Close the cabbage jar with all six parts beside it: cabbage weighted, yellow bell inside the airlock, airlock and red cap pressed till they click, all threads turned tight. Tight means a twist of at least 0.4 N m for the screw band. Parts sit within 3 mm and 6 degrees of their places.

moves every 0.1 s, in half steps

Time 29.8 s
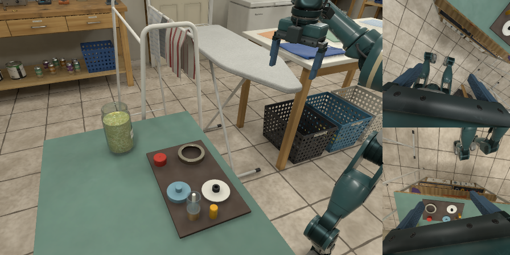C536 R571572416500600500568500427110e596533484 L618571349500600501433500574110e675528300

hold
R500494500 L500494500
R500482500e500482500 L500482500e500482500
R500466500e500464500 L500466500e500464500
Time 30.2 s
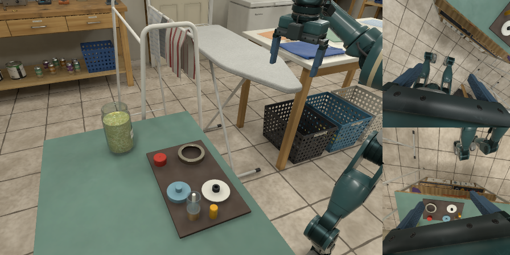C536 R571569416500600500568500427110e596532484 L617568349500600501433500574110e675527301

R500452500e500454500 L500452500e500454500
R500446500e502452498 L500446500e500454502
R500452500e502454498 L500452500e500456502
R500460500e500460500 L500460500e500458500
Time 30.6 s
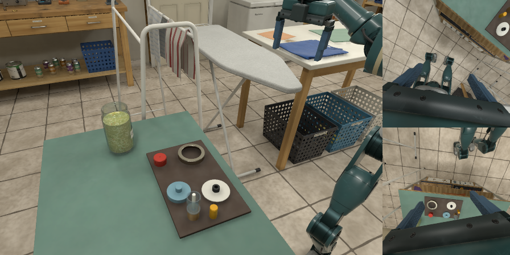C536 R571558416500600500568500427110e596522484 L618557349500600500433500574110e675517301

R500464500e498462502 L500464500e500460498
R500470500e498466502 L500470500e499462496
hold
hold
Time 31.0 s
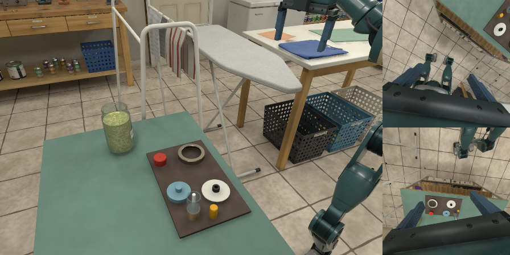C536 R571553416500600500568500427110e596515484 L618553349500600501433500574110e675510300

hold
hold
hold
hold
B501497503
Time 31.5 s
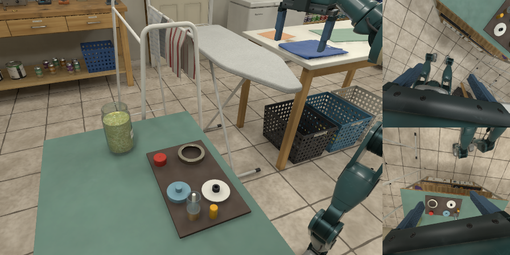C536 R571553416500600500568500427110e596515484 L618552349500600501433500574110e675510300

B504493509
B507487515
B510482520
B512477526
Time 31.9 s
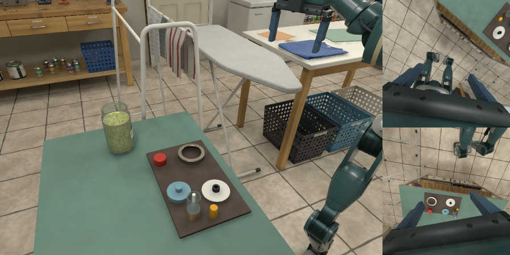C536 R565553413500600500571500430110e587515482 L614552348500600501430499571110e673510302

B514473531
B516470535
B518467538
B519465540
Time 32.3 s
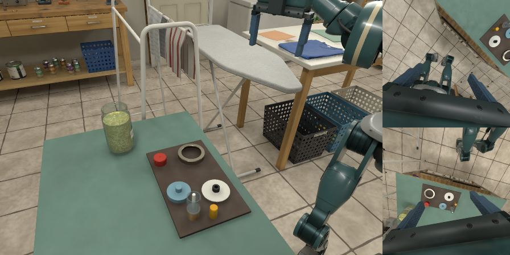C536 R551553405500600500578500438110e566515476 L606552345500600501423499564110e670510305

B520464541
B520464541
L500500500 B519465541
B518466540
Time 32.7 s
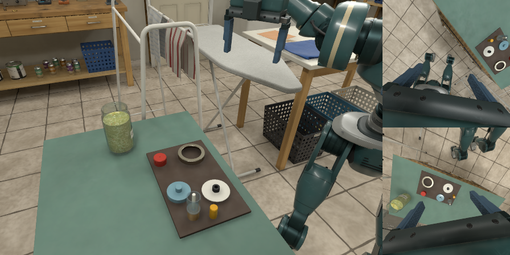C536 R536553395500600500584500446110e540515465 L598552341500600501416500555110e665510309

B518468538
B516471534
B514474530
B511478525
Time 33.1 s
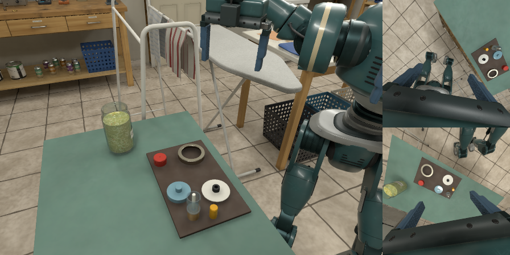C536 R522553381500600501590500457110e520515454 L589552335500600501410500545110e660510311

B509483519
B506488513
B503493508
hold
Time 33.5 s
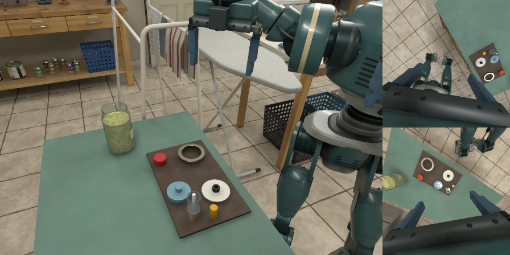C536 R517553376500600501592500461110e512515448 L586552333500600501409500541110e658510312

hold
hold
hold
hold
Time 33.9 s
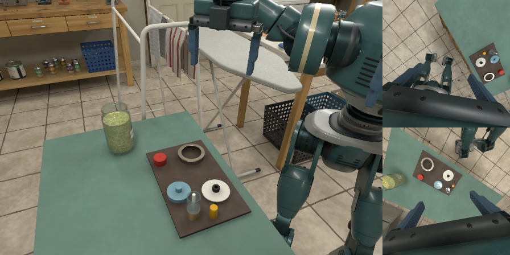C536 R517553376500600500592500461110e512515448 L587552333500600500409500540110e658510312

R494512499500502500500
R490528499500508500460
R480554497500522500460
R472578496498536500460
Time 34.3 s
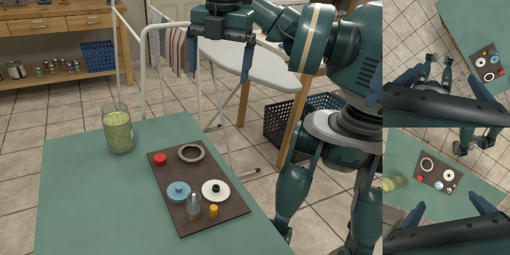C536 R515559376500600500589500454100e510519449 L587552333500600500409500540110e658510312

R466598498500554500460
R464606497500566500460e485540504
R466606496500574502460e490528503
R468602496500576502500e492518499
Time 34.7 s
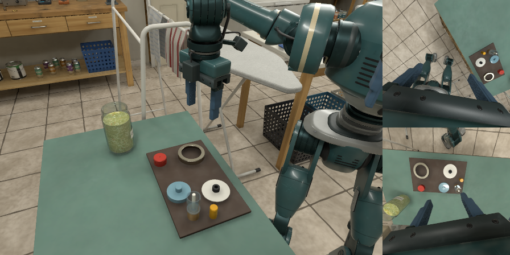C536 R507581375500600500559500419064e507527449 L586552333500600500409500540110e658510312

R468600498500576502500
R468600498500576502500
R470602496498576500500
R470606496498574500500
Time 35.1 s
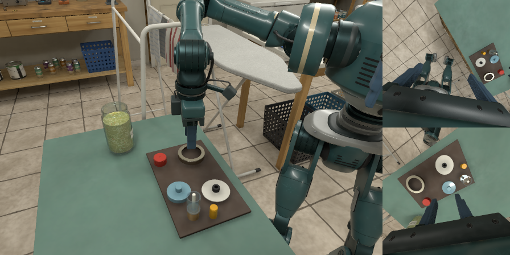C536 R501603374500600500506500400042e504533447 L586552333500600500409500540110e658510312

R470608498500570502500
R472606498500562502500
R476592499500546500500
R482576500500530500500e505608505
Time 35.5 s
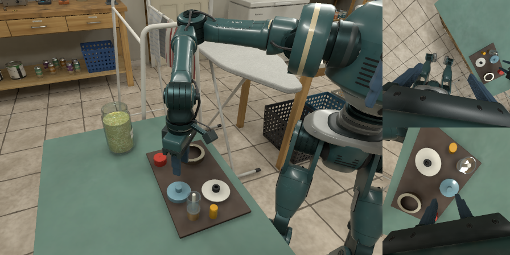C536 R495625373501600500462501407042e502555446 L586552333500600500409500540110e658510312

R490550499500514502500e506558501
R496528498
R498514500
hold
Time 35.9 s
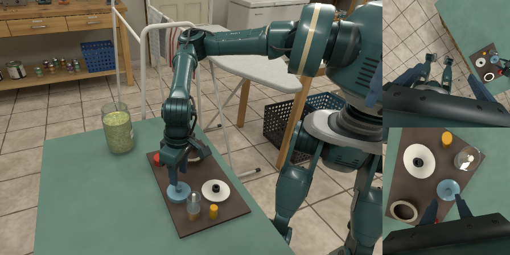C536 R494633373500600500456500410042e502564446 L586552333500600501409500540110e658510312

hold
hold
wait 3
R503510494
R503522490
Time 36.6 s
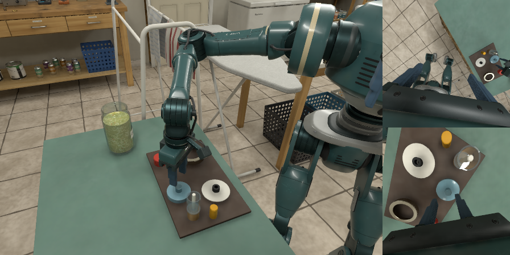C536 R494634372500600500457500410042e503565446 L586552333500600500409500540110e658510312

R501534492
R501538496
R501534496
R500524498
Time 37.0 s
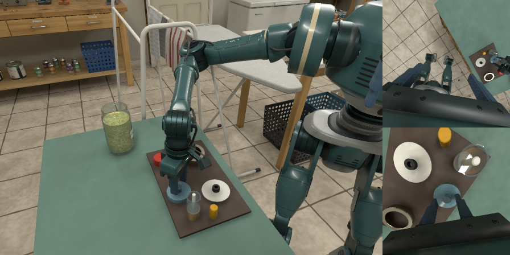C536 R494641371500600500457500410042e504573444 L586552333500600500409500540110e658510312

R500512500
hold
hold
R500500500500500500460
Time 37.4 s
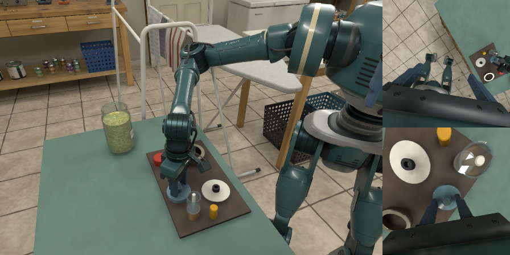C536 R494643371500600500457500410042e504574444 L586552333500600500409500540110e658510312

R500500500500500500460
R500500500500500500462
hold
hold
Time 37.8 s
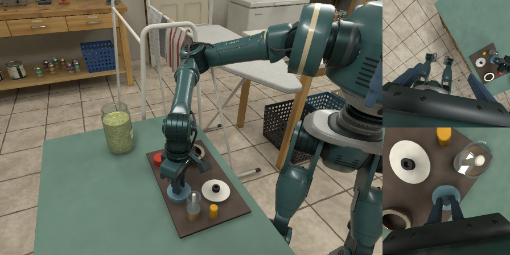C536 R494643371500600500457500410019e504574444 L586552333500600500409500540110e658510312

hold
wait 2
R500488500
R500472500
R494448503
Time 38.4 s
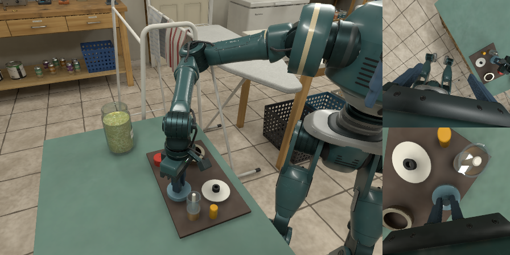C536 R494640371500600500457500410019e504572445 L586552333500600501409500540110e658510312

R487432510
R479434520
R475444523500498500500
R471448524
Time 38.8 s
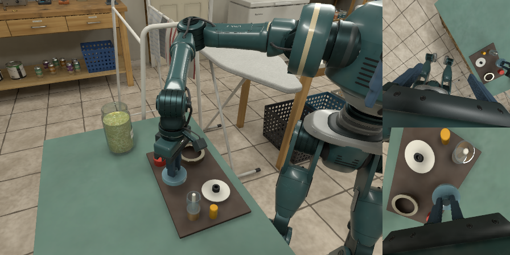C536 R490627375500600500457500410019e501551446 L586552333500600500409500540110e658510312

R461444533
R445434551
R433430566
R428434572
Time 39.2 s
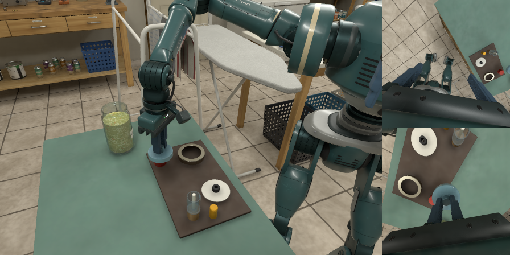C536 R480614385500600500457500410019e506526447 L586552333500600501409500540110e658510312

R428440576
R426444577502500502500
R424450577
R423456579
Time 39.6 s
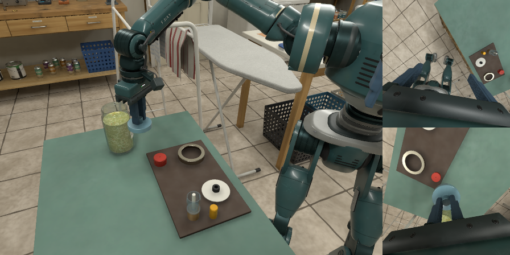C536 R464603401500600500457500410019e511520452 L586552333500600501409500540110e658510312

R423464581
R423472579
R428482574
R440492563
